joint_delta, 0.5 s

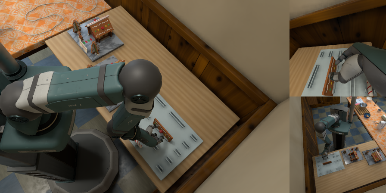R joints 4 60 137 -68 81, 490 10 128, 59 56 -58, 49 -82 -29, 18, tips 15 24 125, 15 70 126, 6 43 74. Torso joints 827. Base. Camera 340 -249 998, 10 45 -89, 100 -5 8

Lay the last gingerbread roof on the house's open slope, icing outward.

R502606429465497499t500500500i500500500m500500500 B500500500
